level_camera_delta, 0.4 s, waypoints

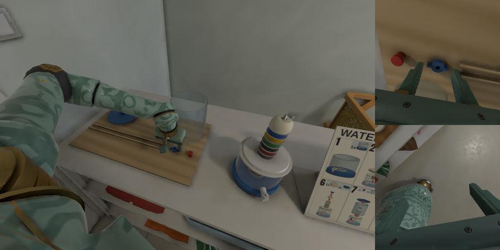R 437 599 -140, 0 100 0, 72 0 -69, 110. L -59 509 422, 7 98 19, -94 0 35, 51. Base. Head 36 42. Camera 1335, 0 67 74, 100 0 0

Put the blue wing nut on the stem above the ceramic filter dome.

R500500500 L501520504500500500500 E500500
